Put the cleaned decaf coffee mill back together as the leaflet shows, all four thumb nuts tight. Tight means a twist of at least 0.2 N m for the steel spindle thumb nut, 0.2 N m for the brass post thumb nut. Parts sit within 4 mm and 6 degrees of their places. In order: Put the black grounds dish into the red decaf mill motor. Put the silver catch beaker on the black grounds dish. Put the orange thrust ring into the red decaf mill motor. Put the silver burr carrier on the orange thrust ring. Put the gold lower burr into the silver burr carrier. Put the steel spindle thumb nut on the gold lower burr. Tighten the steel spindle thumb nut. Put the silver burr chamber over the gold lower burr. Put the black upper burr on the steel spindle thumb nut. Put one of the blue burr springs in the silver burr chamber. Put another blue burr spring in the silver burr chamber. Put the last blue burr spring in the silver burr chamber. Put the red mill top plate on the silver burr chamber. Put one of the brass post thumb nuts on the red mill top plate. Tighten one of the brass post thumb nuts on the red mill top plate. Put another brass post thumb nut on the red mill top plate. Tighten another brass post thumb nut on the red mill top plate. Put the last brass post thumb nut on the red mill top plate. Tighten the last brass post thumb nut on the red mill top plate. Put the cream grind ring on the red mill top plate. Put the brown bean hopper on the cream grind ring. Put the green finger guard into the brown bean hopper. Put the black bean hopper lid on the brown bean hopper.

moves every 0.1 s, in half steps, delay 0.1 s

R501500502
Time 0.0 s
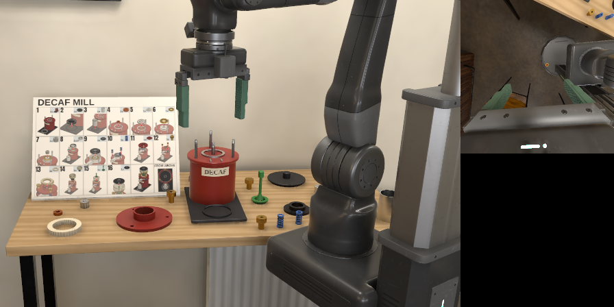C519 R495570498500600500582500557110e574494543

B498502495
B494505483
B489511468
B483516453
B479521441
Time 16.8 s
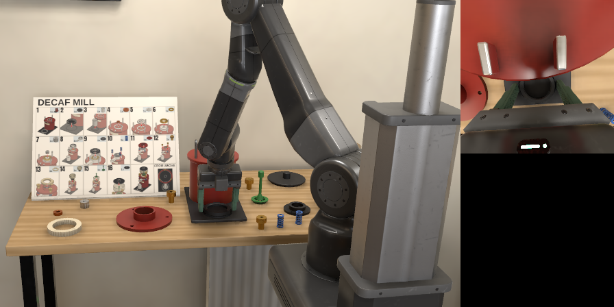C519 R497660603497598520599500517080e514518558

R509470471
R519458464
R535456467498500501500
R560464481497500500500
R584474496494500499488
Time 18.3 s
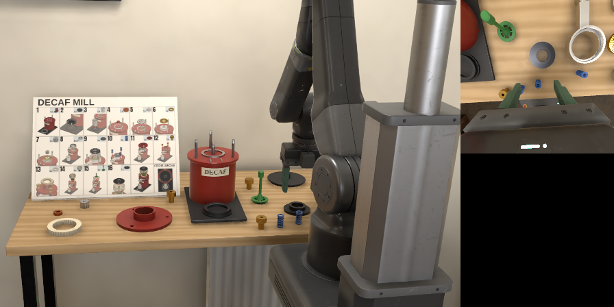C519 R554643601497599511599501517068e551503552

R606486510
R604486511495500496500
R603486510495500496500
R603486510493500497500
R606486510
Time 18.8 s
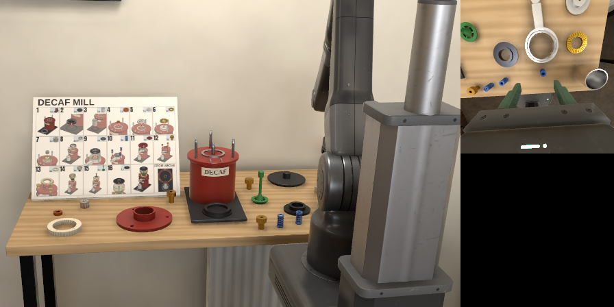C519 R582639604498600506599501517068e565503554

R604486511495500496500
R603486510495500496500
R592496508495502496500
R571516506496500498500
R545530504
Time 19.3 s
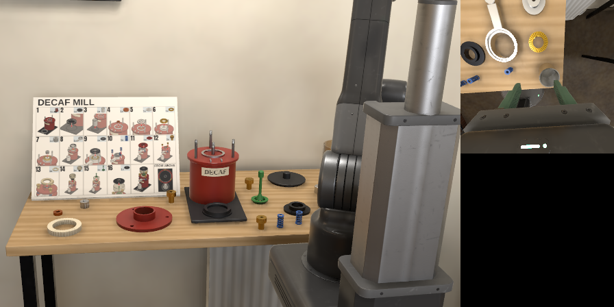C519 R609636607499600501599501517068e577505558

R521532502499500498500
R507524500
hold
hold
hold
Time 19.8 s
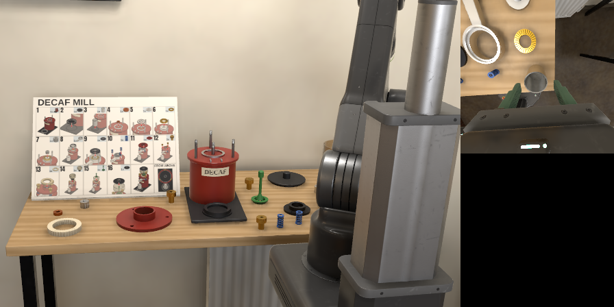C519 R615643608500600500599500517068e582510564

hold
hold
R496500498
R494500499
hold
hold
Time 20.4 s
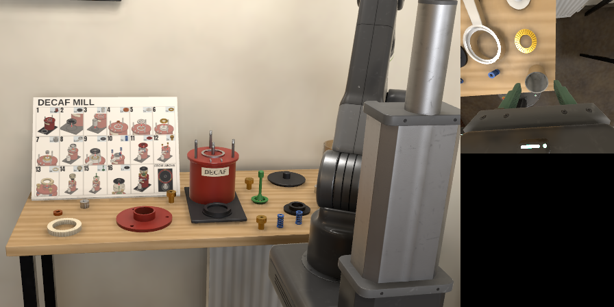C519 R614643608500600500599500517068e582509564

R496514498
R495528496
R496536498
R496536498500500500481
R498526497
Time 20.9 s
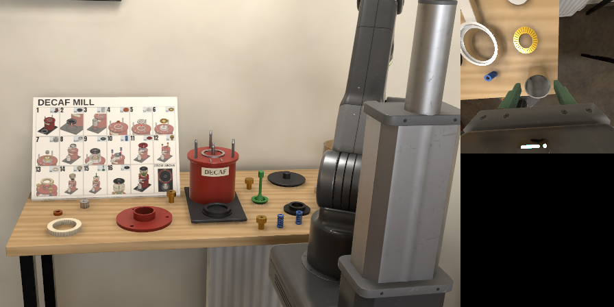C519 R614648608500600500599500517068e583512568

R499512498
R499502498
hold
hold
R499502498500500500494
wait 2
R499476498
R496450498
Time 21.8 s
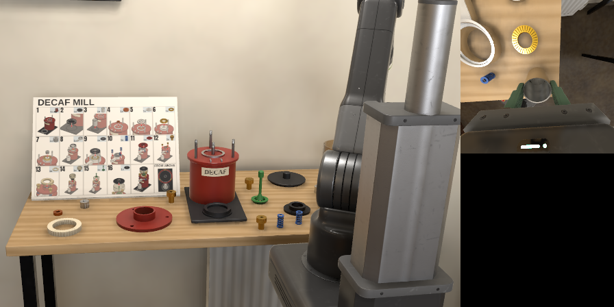C519 R614652608500600500599500517053e584514571

R488430497
R473426497
R443446497
R414474498
R396492496
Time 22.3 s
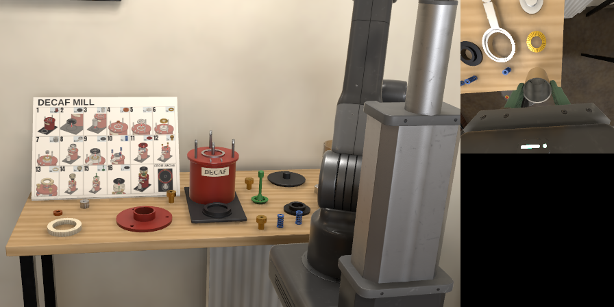C519 R608637607500600500599500517053e577506559

R389496496
R388498495
R388500495
R388500495
R388500495
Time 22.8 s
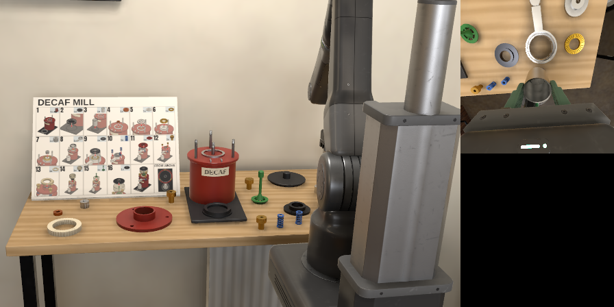C519 R575636606500600500599500517053e563503554

R388498495
R389498496
R389500496
R386500496
R386498496
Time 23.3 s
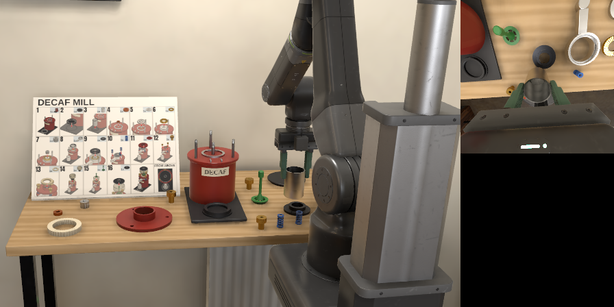C519 R548636605501600500599500517053e550502551

R389498496
R389500496
R389500496
R389500496
R392502497
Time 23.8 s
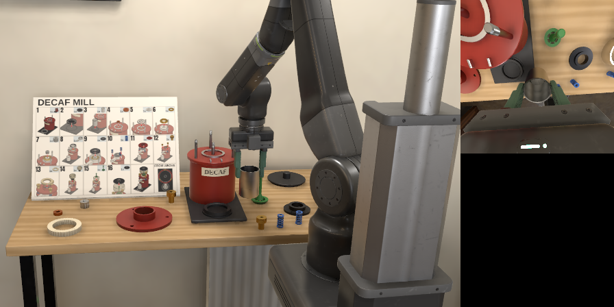C519 R515636604501600500599499517053e537505549

R410518498
R437534498
R467536499
R487528499
R497514500
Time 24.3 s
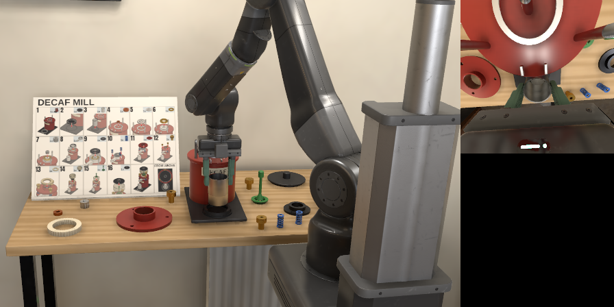C519 R497642603500600500599500517053e524510552

R502504499
hold
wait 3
R504498499
hold
hold
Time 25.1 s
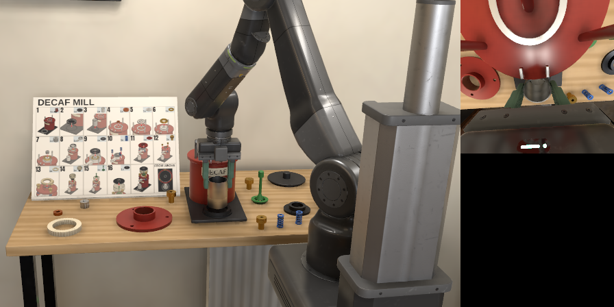C519 R497644603500600500599500517053e523511554

hold
R503500498
R503504498
R502508499
R502508499
R502508499
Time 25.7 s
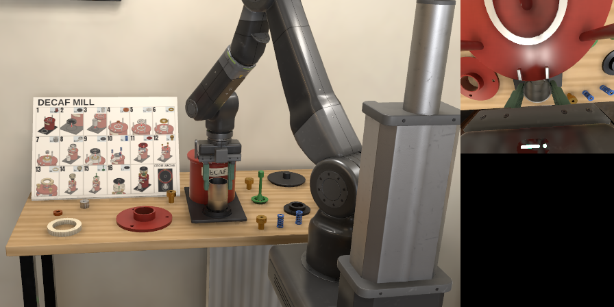C519 R497645603500600500599500517053e522512554

R503508498
R503508498
R502508499
R502506499
hold
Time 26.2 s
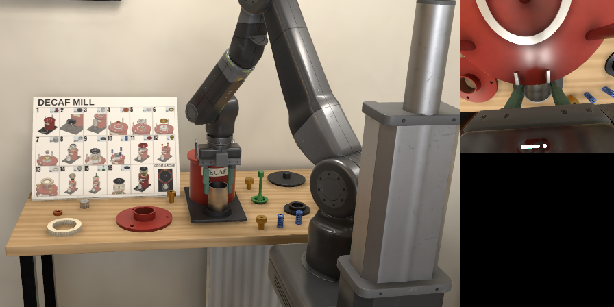C519 R497648603500600500599500517053e521513556

R502498499
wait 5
R502498499500500500511
hold
hold
hold
R502490499
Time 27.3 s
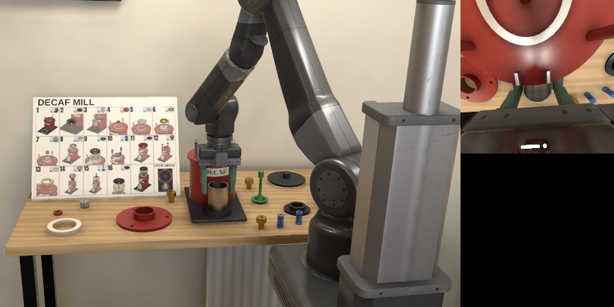C519 R497648603500600500599500517064e521513556

R502474499
R499456498
R490446497
R470452497
R442472495
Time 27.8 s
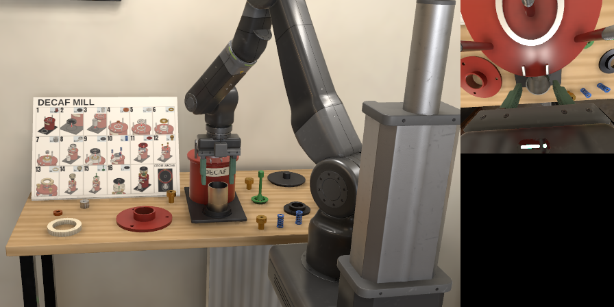C519 R496640603500600500599500517064e525510551

R419492497500500500474
R403504496
R398510495
R398514495
R400516495
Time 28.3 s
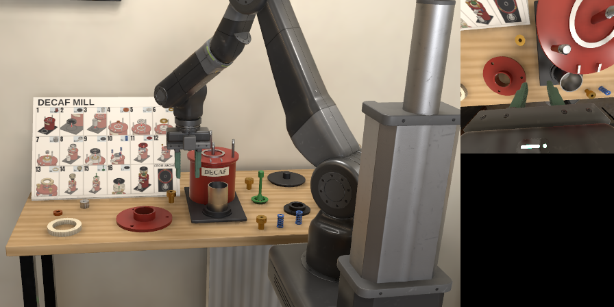C519 R474637602500600500599500517038e515514550

R400516495
R398516495
R398516495
R399516494
R399516494
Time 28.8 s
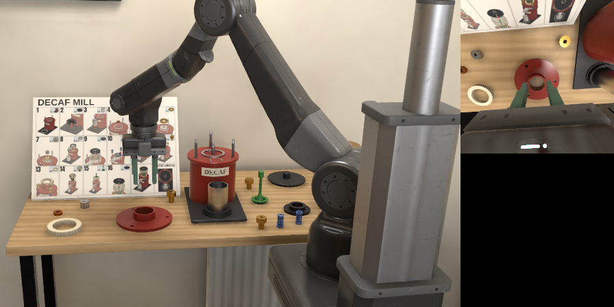C519 R446642601501600500599499517038e498526551

R399516496
R399516496
R399516494
R399516494
R399516494
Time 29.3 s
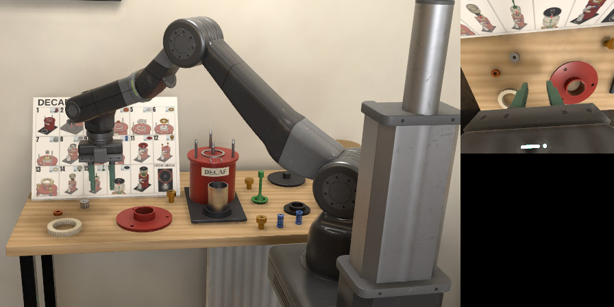C519 R421647600501600500599500517038e482543551

R399516496
R410524495
R433538496
R459542498
R482534498
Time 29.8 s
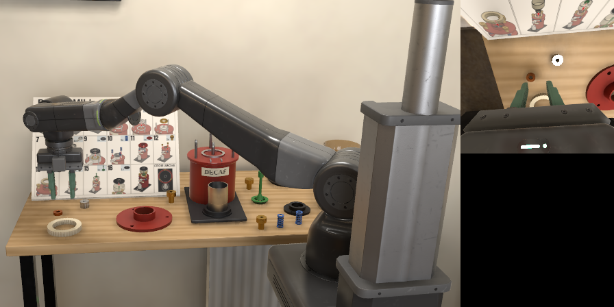C519 R393654598501600500599499517038e468569550

R496522498
hold
R502500499
hold
hold
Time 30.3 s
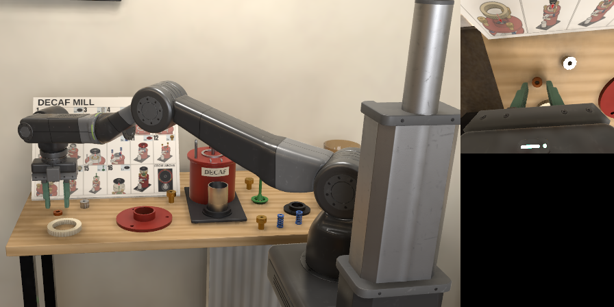C519 R390660598500600500599500517038e466576550

R502506499
R500514497
R502520496
R503518498500500500481
R503514498
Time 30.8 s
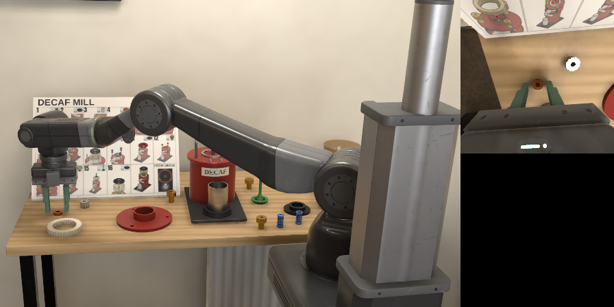C519 R390663598500600500599500517038e466578551

R502506499
R502500499
hold
hold
R502498499500500500493
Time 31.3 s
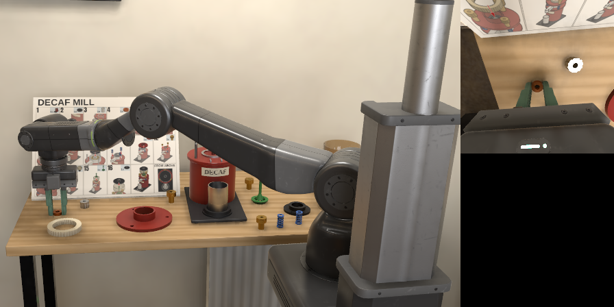C519 R390665598500600500599500517023e465579551

R502498499500500500492
hold
R503498498501500502504
hold
hold
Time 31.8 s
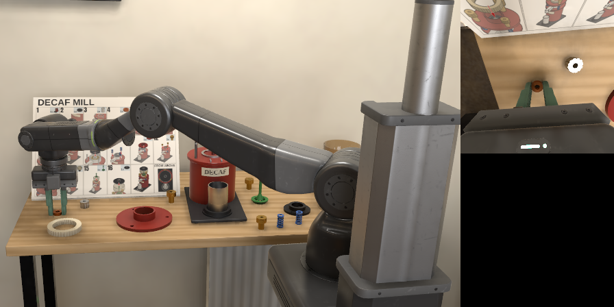C519 R390665598500600500599500517023e465579551

R507476500
R517452503
R540436511
R563436516
R580438522
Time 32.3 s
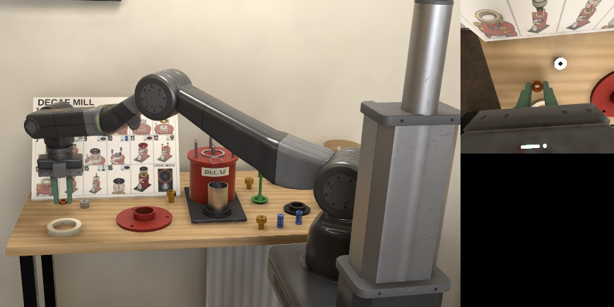C519 R394657599500600500599500517023e468569551

R588444526
R590448526
R590448526
R590446526
R590446526
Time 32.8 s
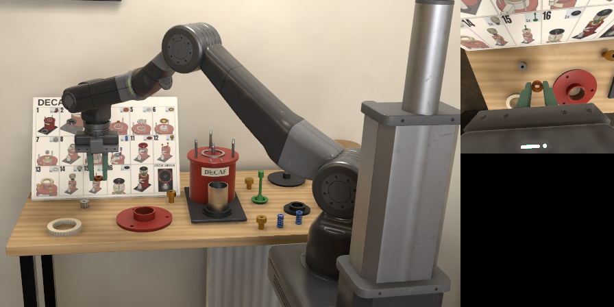C519 R419641607499600500599501517023e483544554

R590446526
R589448525
R591448523
R592448525
R590446526
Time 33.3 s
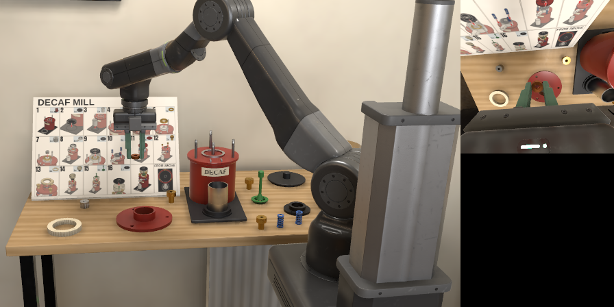C519 R440629614499600500599501517023e499527555

R590448526
R590448526
R590450526
R593460527
R599472528
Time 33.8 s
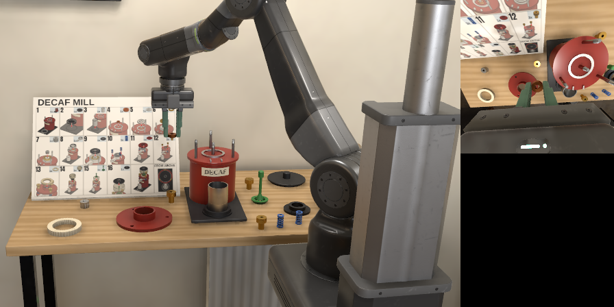C519 R467614623499600500599501517023e515516555

R601486528
R596498527
R578518523
R555532515
R529534506
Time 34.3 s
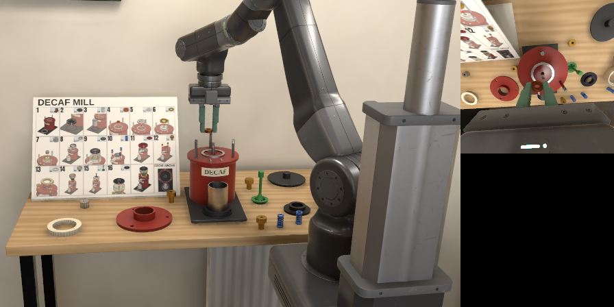C519 R490614630499600500599501517023e527511557

R513526501
R503514498
hold
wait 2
R502500499
R502506499
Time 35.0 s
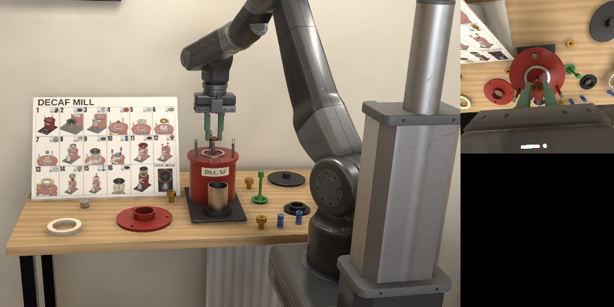C519 R493619631500600500599500517023e527512559

R502510499
R500510497
R500508497
R503508498
R503510498
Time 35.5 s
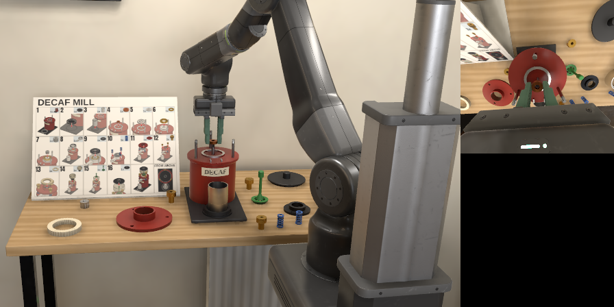C519 R492622631500600500599500517023e526513560

R502510499
R502508499
R502508499500500500500
R502510499
R502510499
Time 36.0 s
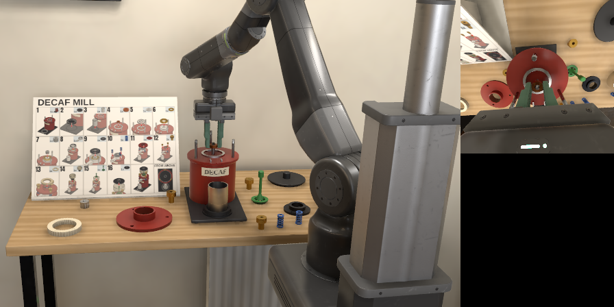C519 R493625631500600500599500517023e526514561

R502510499
R503510498
R503510498
R502508499
R500508497
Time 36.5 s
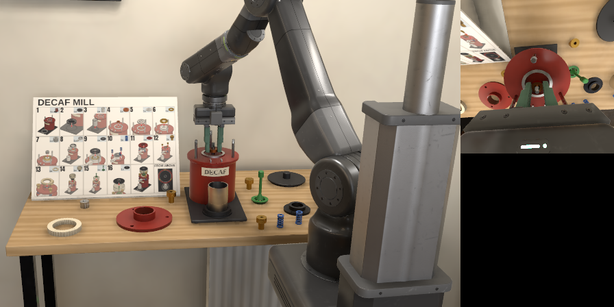C519 R493628631500600500599500517023e525515562

R500508497
R503506498
hold
hold
R502502499500500500510
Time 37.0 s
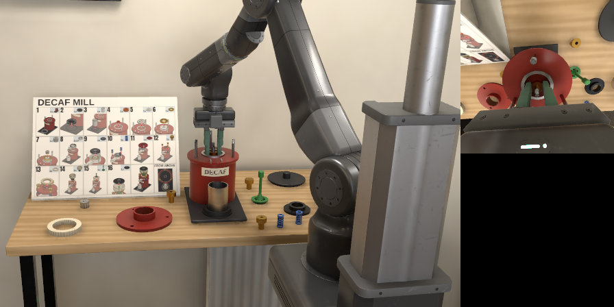C519 R493630631500600500599500517023e524516563

R502502499500500500504
R502490499
R502472499
R503446498500500500500
R502412496
R510418497
R525442504
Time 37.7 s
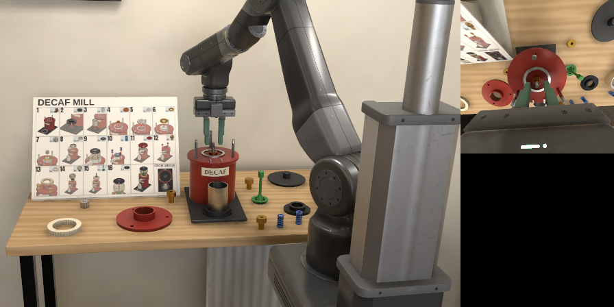C519 R493620631500600500599500517027e527512559

R550470511500500500540
R578502516500500500540
R594524518500500500540
R600534519500500500534
R602536518
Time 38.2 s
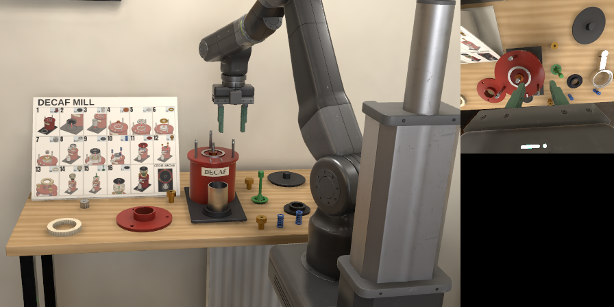C519 R508615634500600500599500517061e535509559

R602536518
R602536518
R602536518
R602536518
R600536519
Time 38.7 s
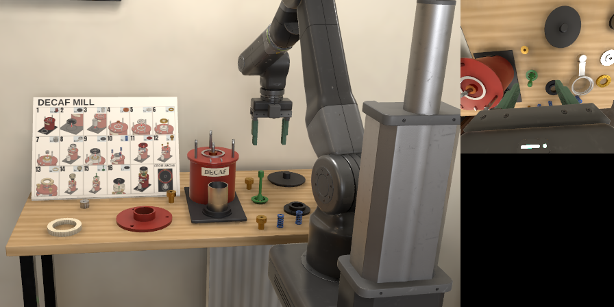C519 R535625640500600500599501517074e544511566

R600536519
R602536518
R600536519
R600536519
R600536519
